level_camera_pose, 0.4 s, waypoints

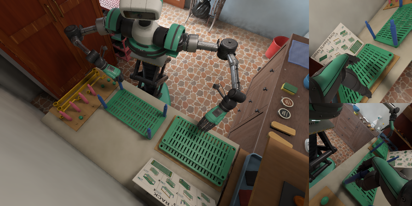R -239 835 615, 2 100 2, 95 -2 -31, 15, tips 15 33 124, 24 62 125, 6 62 125, -10 43 56, -22 41 51. L 299 805 305, 0 100 0, 80 0 60, 96, tips 15 12 123, 21 -106 124, 4 -106 125, -13 -107 122, -28 -104 102. Base. Camera 1820, 1 89 46, 100 -1 0
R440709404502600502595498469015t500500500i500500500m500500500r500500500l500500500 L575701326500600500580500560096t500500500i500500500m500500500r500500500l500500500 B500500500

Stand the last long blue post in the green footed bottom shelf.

R440712404503600502595498469000t503520493i498488496m500491496l501499501
